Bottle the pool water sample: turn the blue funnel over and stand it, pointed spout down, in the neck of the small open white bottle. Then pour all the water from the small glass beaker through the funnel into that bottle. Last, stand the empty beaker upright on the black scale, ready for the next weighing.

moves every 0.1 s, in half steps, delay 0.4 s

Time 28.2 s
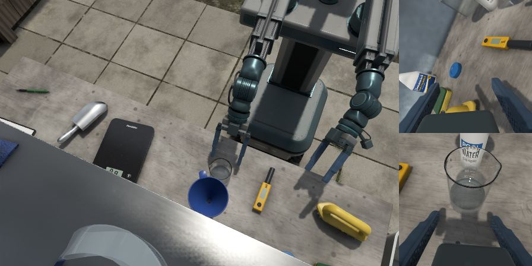C566 R508740331476572435406500535079e533694397 L574720313443541429476575562080e619694381

R490496476
R498496493
hold
R502496504500500500460
R500496503500500500460
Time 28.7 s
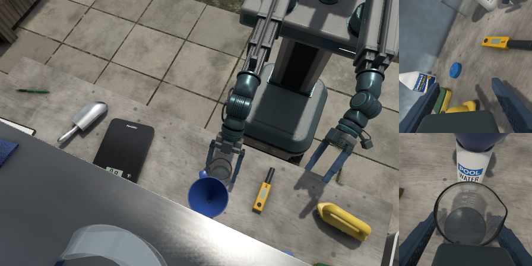C566 R503740317476573436406500535079e528694382 L574720313443541429476575562080e619694381

R500496503500500500460
R500496503500500500460
R502496501500500500490
R502496501500500500490
R502496501500500500490
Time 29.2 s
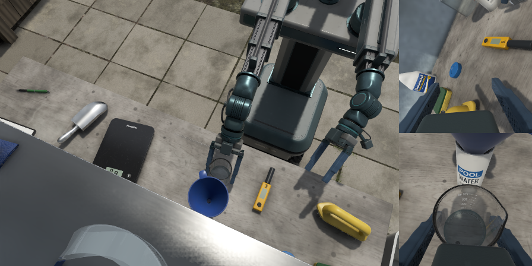C566 R503740317476572435406500535072e527694381 L574720313443541429476575562080e619694381

hold
hold
hold
R500496503
hold
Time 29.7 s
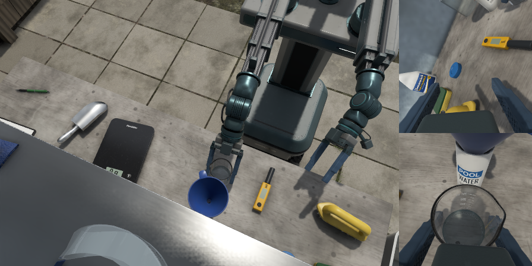C566 R503740317476572435406500535071e527694381 L574720313443541429476575562080e619694381

hold
hold
hold
hold
hold
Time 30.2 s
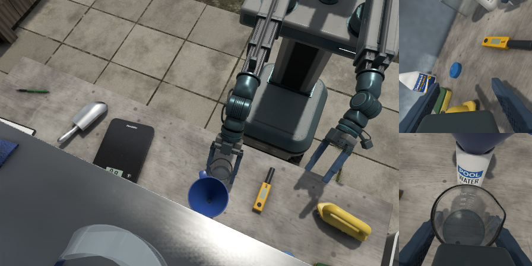C566 R503740317476572435406500535071e527694381 L574720313443541429476575562080e619694381

R500492503 L500492503
R500480503e499484502 L500480503e500484500
R500462503e499468502 L500464503e500468500
R500448503e500458503 L502450501e500458500
R500440503e502456507 L502442501e502456501
R500440503e502456507 L500442503e502456501
R502444501e500458503 L500446503e500458500
R500448500e500458500 L499450502e498458499
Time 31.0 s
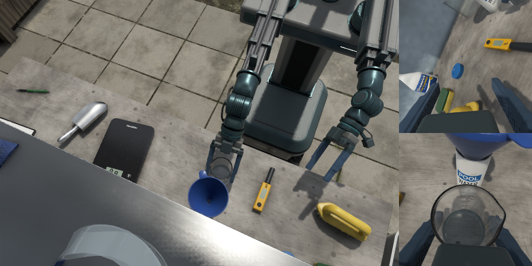C566 R503736317476572435406500535071e527690382 L574716313443541429476575562080e619690381

R502456501e498458496 L500460500e498458496
R500472503e498472496 L502476501e500472497
hold
hold
L500498503
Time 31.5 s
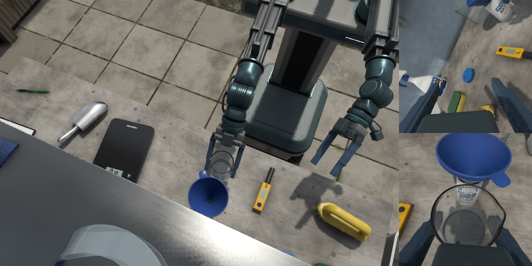C566 R503723317475571434406500535071e528678382 L574703313443539428475575561080e619678381

hold
hold
R498490523498500506500
R494480555495500516500
R484472573494498525500
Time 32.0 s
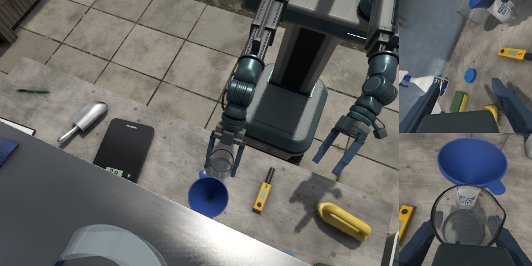C566 R503720317476572435406500535071e527674382 L574700313443541429476575562080e619674381

R471470570496498532500
R457472548501500536500
R450476521507502538500
R444476499510502537500
R441476486511500535500
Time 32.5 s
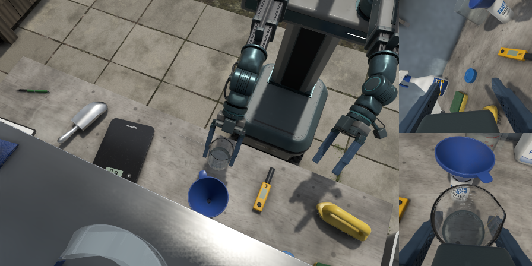C566 R501717327468567433407490534071e530674392 L574700313443541429476575562080e619674381

R439476478512500534500
R441474469512502534500
R441472455514502532500
R440476436515500531500
R442482423515498523500
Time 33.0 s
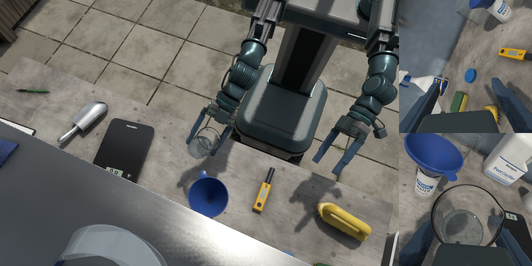C566 R486710332447557438416457532071e530674394 L574700313443541429476575562080e619674381

R447490417513498517500
R457494424512500511500
R468496439507500508500
R483496463505498504500
R494496488
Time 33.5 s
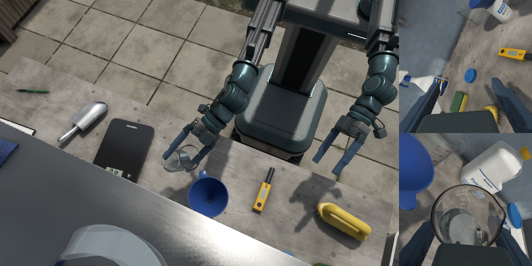C566 R469705316432549445431431524071e522674374 L574700313443541429476575562080e619674381

hold
R502494504
hold
hold
hold
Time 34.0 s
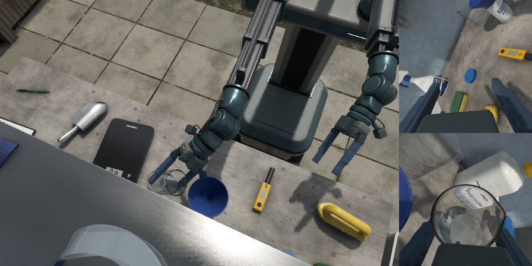C566 R461705302430549448436426518071e515674358 L574700313443541429476575562080e619674381

hold
hold
R517482497502500511500
R532468494505500524500
R540460492509500529500
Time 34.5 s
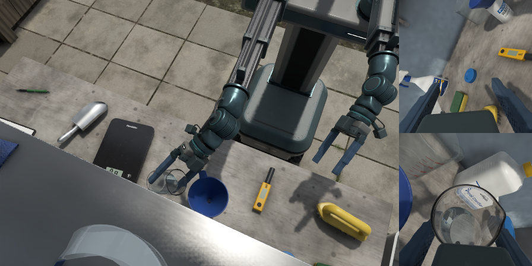C566 R461705302430548448436426518071e516674358 L574700313443541429476575562080e619674381

R541460491510500530500
R536468492511498525500
R528478496513496519500
R520486497512494514500
R513490499510496510500
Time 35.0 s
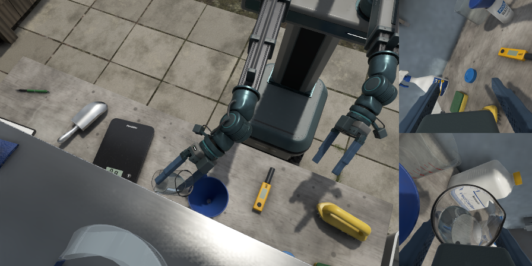C566 R467700301424540450447417514071e524674356 L574700313443541429476575562080e619674381

R507494500510498507500
R504496501508498506500
R503496502506496505500
R503496502506496505500
R502496501506498505500
